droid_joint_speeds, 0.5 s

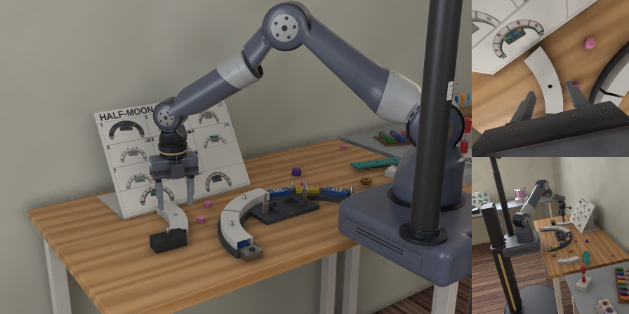R joints -44 63 59 0 58 58, 477 404 53, 0 0 -100, -24 -97 0, 62. Torso joints 581. Base. Camera -697 984 612, 80 -51 -32, -55 -84 -1

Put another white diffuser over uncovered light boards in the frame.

[0.00, 0.12, 0.01, 0.00, -0.14, -0.01, 0.43, 0.000, 0.000, 0.000, 0.000]
